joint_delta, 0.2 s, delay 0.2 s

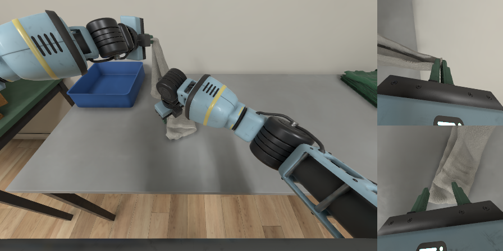R joints 96 -3 -69 62 50 -83 18, 620 74 85, 32 13 -94, 64 -76 11, 56. L joints 126 33 -98 82 -144 37 -22, 770 142 329, 92 -25 -30, 29 -8 95, 5. Torso joints 413. Base. Head 0 49. Camera 189 0 517, 66 0 -75, 0 -100 0

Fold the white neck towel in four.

R495443508381491527528500 L500500500500499500500495 B500500500 E500499
